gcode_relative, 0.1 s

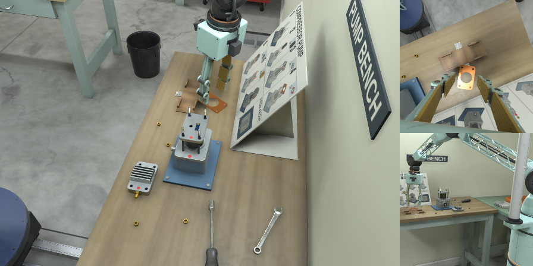R 918 423 54, -7 3 -100, 51 86 -1, 72. Base. Camera 1027 -374 725, -12 67 -74, 98 20 2

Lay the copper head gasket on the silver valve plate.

G4 P0
